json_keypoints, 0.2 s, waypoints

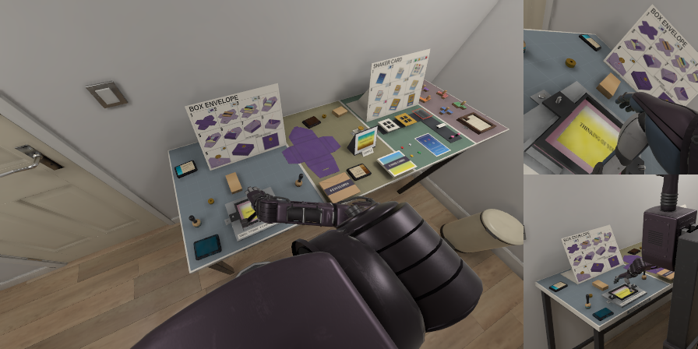R 368 -136 47, 2 3 -100, 100 -8 2, 81, tips 13 -24 95, 18 103 95, 4 103 97, -11 103 94, -24 100 76. Base. Head -29 57. Camera 111 -36 710, 47 -26 -84, -48 -88 0
{"arm": {"points": [365.0, -139.4, 166.5, 317.8, -131.4, 45.5, 418.0, -139.7, 47.7], "thumb": [12.8, -23.8, 95.5], "index": [18.0, 103.0, 95.4], "middle": [3.9, 103.0, 97.2], "ring": [-10.5, 103.4, 93.8], "little": [-24.2, 99.9, 76.1]}, "base": [0.0, 0.0, 0.000], "head": [-0.498, 1.000]}

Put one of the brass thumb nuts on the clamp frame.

{"arm": {"points": [365.6, -139.5, 184.4, 318.2, -131.6, 63.4, 418.5, -139.8, 65.5], "thumb": [12.9, -23.9, 95.5], "index": [18.0, 102.8, 95.5], "middle": [3.9, 102.8, 97.2], "ring": [-10.4, 103.8, 93.1], "little": [-23.6, 100.1, 75.8]}, "base": [-0.1, 0.1, 0.000]}
